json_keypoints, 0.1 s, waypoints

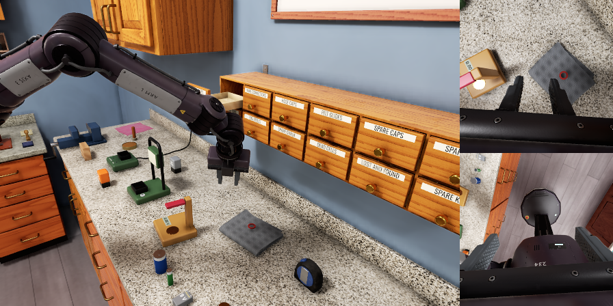R 307 34 632, 0 0 -100, 0 -100 0, 110. L 497 602 211, -22 36 -91, 91 40 -6, 37. Camera 866 -73 650, -43 80 -41, 88 48 0
{"right": {"points": [306.7, 34.6, 752.1, 306.6, 99.4, 632.0, 306.6, -30.6, 632.3]}, "left": {"points": [523.6, 558.7, 320.3, 523.3, 613.1, 209.7, 471.5, 590.4, 213.2]}}

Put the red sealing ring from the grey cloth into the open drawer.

{"right": {"points": [306.7, 34.0, 752.0, 306.5, 98.9, 632.0, 306.5, -31.1, 632.1]}, "left": {"points": [539.4, 577.2, 236.0, 558.6, 628.8, 125.7, 502.5, 620.8, 126.7]}}
